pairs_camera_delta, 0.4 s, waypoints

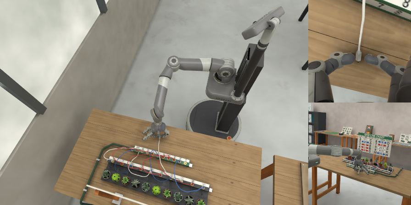R 41 274 1591, 7 72 69, -100 1 8, 20, tips 0 -22 158, 30 123 159, 0 21 160, -30 125 156. Base. Camera 1547, -9 -50 -86

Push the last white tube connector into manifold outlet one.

position x=+1 y=+10 z=+13 rotation rx=-7.5 ry=-0.6 rz=+0.9 grip=+1 thumb thumb_x=+0 thumb_y=+0 thumb_z=+0 index index_x=+0 index_y=+3 index_z=-3 middle middle_x=+0 middle_y=+0 middle_z=+1 ring ring_x=+0 ring_y=+0 ring_z=+0 | base forward=-1 left=+0 turn_left=+0.0
